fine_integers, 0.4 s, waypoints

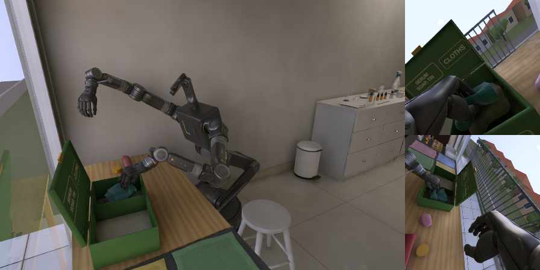R 694 -132 1073, 0 0 -100, 68 74 0, 28, tips 15 26 124, 21 68 126, 4 68 125, -13 69 122, -28 71 109. L 681 252 804, 36 -10 -93, -89 26 -37, 4, tips 17 -38 124, 22 -58 126, 5 -56 125, -13 -50 122, -27 -53 109. Base. Camera 978 1249 1419, -56 -75 -35, -80 60 -1
69448,-13249,107334,-11393,-29241,11,2764,1477,2557,12414,2090,6805,12562,417,6836,12550,-1260,6859,12160,-2786,7065,10895,68099,25218,80366,-17338,23002,-4429,407,1750,-3787,12396,2209,-5808,12601,463,-5579,12483,-1275,-5019,12177,-2714,-5256,10943,0,0,0

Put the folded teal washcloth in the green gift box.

69447,-13269,107363,-11396,-29246,12,2787,1488,2534,12417,2088,6795,12560,420,6842,12547,-1257,6898,12157,-2781,7082,10896,68024,25165,80494,-17456,23169,-4058,1200,1523,-3070,12395,2057,-6192,12487,437,-6238,12482,-1277,-6237,12174,-2864,-6331,10939,10,5,0
